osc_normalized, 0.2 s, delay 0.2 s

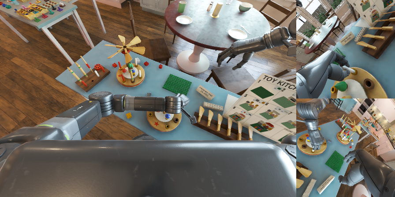R 432 -380 331, 0 0 -100, 42 91 0, 51, tips 15 14 124, 24 79 125, 6 80 125, -10 40 66, -21 39 60. L 310 -196 106, 3 -2 -100, -69 72 -4, 5, tips 14 -38 124, 24 -59 124, 6 -57 125, -10 -43 56, -22 -42 51. Base. Head 0 62. Camera 56 -3 705, 47 0 -88, 0 -100 0

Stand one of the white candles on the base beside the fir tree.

[0.000, 0.000, 0.000, 0.000, 0.000, 0.000, -0.07, 0.000, 0.000, 0.000, 0.000, 0.000, 0.000, 0.000, 0.000, 0.000, 0.000, 0.000, 0.000, 0.000, 0.000, 0.000, 0.000, 0.000, -0.023, 0.000, 0.000, 0.000, 1.00, 0.000, 0.000, 0.000, 0.000, 0.000, 0.000, 0.000, 0.000, 0.000, 0.000, 0.000, 0.000, 0.000, 0.000, 0.000, 0.000, 0.000, 0.000, 0.000, 0.000]
